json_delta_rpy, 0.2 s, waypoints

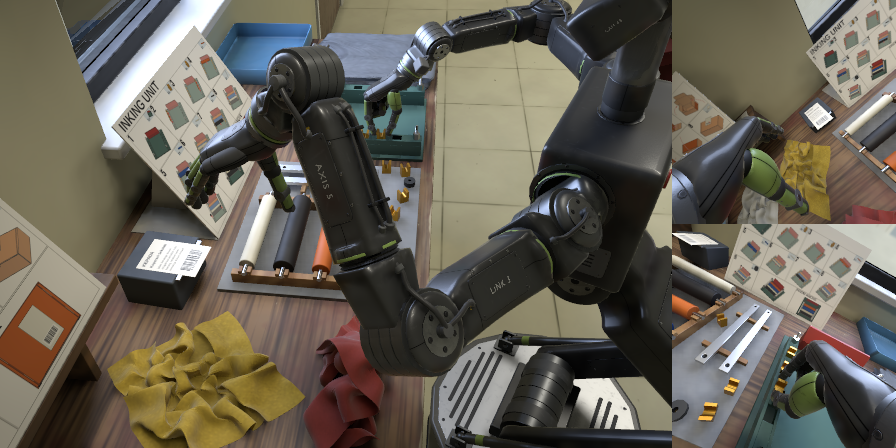R 503 -117 72, -9 22 -97, 92 38 0, 9, tips 16 29 124, 15 61 126, 7 45 63, -10 43 56, -22 42 51. L 401 447 329, 1 0 -100, -97 -25 -1, 96, tips 15 12 123, 21 -106 124, 4 -106 125, -13 -107 122, -28 -104 102. Base. Camera -40 888 829, 41 -61 -67, -85 -52 -5

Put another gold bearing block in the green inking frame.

{"right": {"position": {"x": -0.4, "y": 0.4, "z": 3.0}, "grip": 0.16, "thumb": {"thumb_x": -0.1, "thumb_y": -7.0, "thumb_z": 0.0}, "index": {"index_x": 0.0, "index_y": 8.0, "index_z": -1.0}, "middle": {"middle_x": 0.0, "middle_y": 0.0, "middle_z": 1.0}, "ring": {"ring_x": -0.3, "ring_y": -0.6, "ring_z": 0.1}, "little": {"little_x": 0.5, "little_y": -0.4, "little_z": 0.4}}, "left": {"position": {"x": -0.2, "y": 0.1, "z": 0.0}, "rotation": {"roll": 0.0, "pitch": -0.1, "yaw": 0.0}}}
